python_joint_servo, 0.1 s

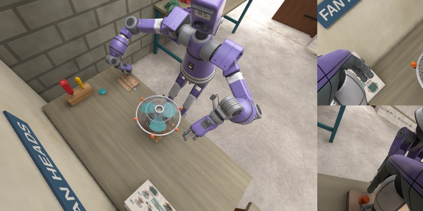R joints 76 69 -91 79 106 -89 -149, 301 -419 38, 0 0 -100, -90 43 0, 13, tips 15 27 124, 15 67 126, 6 44 74, -10 40 66. L joints 56 62 -8 115 69 -88 14, 478 320 359, 10 -3 -99, -96 25 -10, 64, tips 15 -7 124, 24 -86 125, 7 -87 125, -10 -40 66. Torso joints 492. Base. Camera 806 340 1040, -41 -30 -86, -70 71 8
right.servo_j([1.332, 1.200, -1.595, 1.381, 1.842, -1.551, -2.594])
right.gripper.move(0.013)
right.move_thumb(0.015, 0.027, 0.124)
right.move_index(0.015, 0.067, 0.126)
right.move_middle(0.006, 0.044, 0.074)
right.move_ring(-0.010, 0.040, 0.066)
left.servo_j([0.981, 1.085, -0.134, 2.002, 1.207, -1.528, 0.252])
left.gripper.move(0.064)
left.move_thumb(0.015, -0.007, 0.124)
left.move_index(0.024, -0.086, 0.125)
left.move_middle(0.007, -0.087, 0.125)
left.move_ring(-0.010, -0.040, 0.066)
torso.move(0.492)
base.move(0.000, 0.000, 0.000)

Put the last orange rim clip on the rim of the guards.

right.servo_j([1.319, 1.188, -1.596, 1.364, 1.839, -1.537, -2.602])
right.move_index(0.015, 0.066, 0.126)
right.move_ring(-0.010, 0.040, 0.065)
left.gripper.move(0.065)
left.move_index(0.024, -0.085, 0.125)
